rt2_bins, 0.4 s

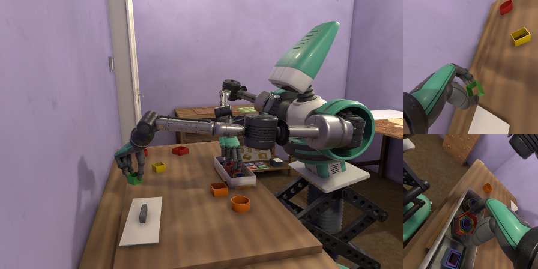R 369 -35 890, 3 0 -100, 0 100 0, 57, tips 15 10 125, 24 82 125, 7 82 125, -10 42 56, -22 42 51. L 748 56 922, 1 -1 -100, -67 74 -1, 32, tips 15 -20 124, 24 -67 125, 6 -68 126, -10 -43 56, -22 -42 51. Base. Camera 681 980 1282, -18 -95 -24, -98 19 -3

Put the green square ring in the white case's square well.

0 128 128 118 128 128 128 143 128 128 128 128 128 128 128 128 128 128 128 128 128 128 128 128 128 128 128 128 128 210 128 128 128 128 128 128 128 128 128 128 128 128 128 128 128 128 128 128
